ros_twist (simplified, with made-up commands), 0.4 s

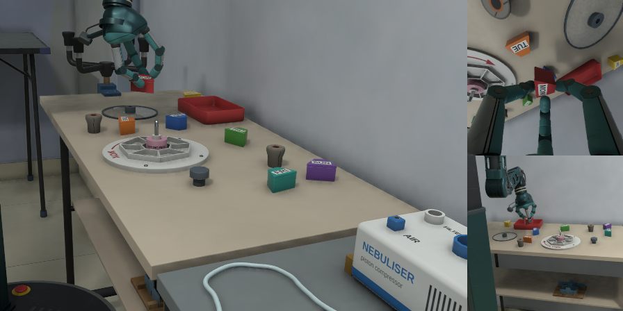R 297 132 123, 37 24 -90, 39 84 38, 27, tips 0 -26 152, 23 13 152, -12 7 148. Base. Camera 666 -1003 338, -14 94 -31, 98 16 5

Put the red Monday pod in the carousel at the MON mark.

twist: {linear: {x: 0.050, y: -0.255, z: -0.001}, angular: {x: -0.04, y: -0.01, z: -1.01}}
gripper: {position: 0.012}
thumb: {thumb_x: 0.000, thumb_y: 0.000, thumb_z: 0.000}
index: {index_x: 0.002, index_y: -0.003, index_z: 0.000}
middle: {middle_x: 0.000, middle_y: 0.000, middle_z: 0.000}
cmd_vel: {linear: {x: 0.000, y: 0.000}, angular: {z: 0.000}}
